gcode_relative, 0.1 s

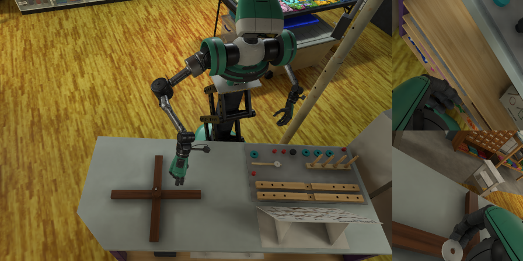R 519 -492 964, -1 1 -100, 86 -52 -1, 26, tips 15 26 124, 23 68 125, 6 66 125, -10 42 56, -22 42 51. L 238 215 860, 12 -90 -41, -58 -40 71, 56, tips 15 -11 124, 21 -82 125, 4 -83 125, -12 -82 121, -28 -85 109. Base. Camera 1022 -663 2077, -55 23 -80, 29 95 8

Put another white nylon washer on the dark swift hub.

T1 G91 G1 X0.8 Y-26.6 Z3.6 A-0.1 B0.1 C-3.3 S11.2
T2 G91 G1 X0.0 Y0.0 Z0.0 A0.0 B0.0 C0.0 S55.9
